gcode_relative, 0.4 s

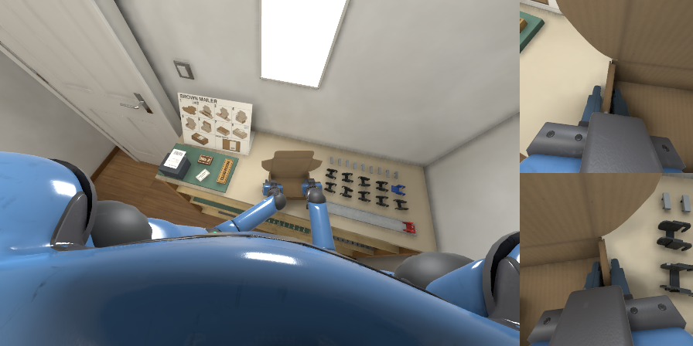R 517 -194 882, 72 0 -69, 14 -98 14, 18. L 478 17 880, 68 21 -70, 16 -98 -14, 20. Base. Head 9 63. Camera 83 11 1751, 45 7 -89, 15 -99 0

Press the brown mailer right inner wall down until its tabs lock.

T1 G91 G1 X0.1 Y0.5 Z-7.1 A0.0 B0.4 C0.3 S13.2
